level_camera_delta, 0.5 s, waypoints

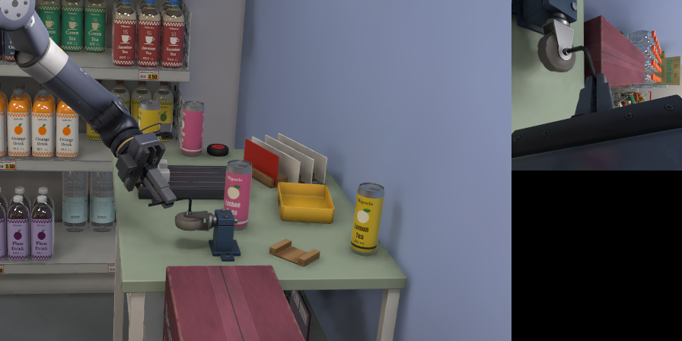R -116 598 1470, 61 50 -62, 32 -87 -38, 4. Base. Camera 712, 3 34 94, 100 -8 0

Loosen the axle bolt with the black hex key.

R506501490499473501496 B500500500
